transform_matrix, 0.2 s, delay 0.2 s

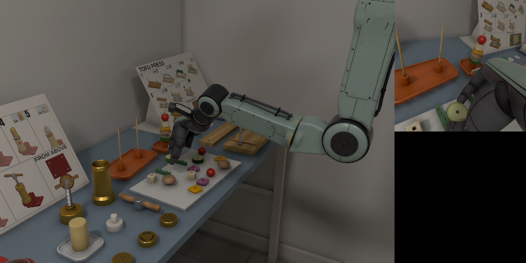R 601 -46 78, 30 22 -93, 59 -81 0, 22, tips 20 27 149, 20 83 150, 8 53 81, -13 49 73. Camera 38 876 577, 43 -83 -36, -89 -46 0
matrix: 0.751 0.587 0.303 0.601 0.543 -0.810 0.224 -0.046 0.377 -0.004 -0.926 0.078; gripper: 0.022; thumb: 0.020 0.027 0.149; index: 0.020 0.083 0.150; middle: 0.008 0.053 0.081; ring: -0.013 0.049 0.073

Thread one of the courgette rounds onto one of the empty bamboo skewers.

matrix: 0.751 0.587 0.300 0.675 0.543 -0.809 0.224 -0.030 0.375 -0.005 -0.927 0.141; gripper: 0.006; thumb: 0.020 0.031 0.148; index: 0.020 0.079 0.150; ring: -0.013 0.050 0.072
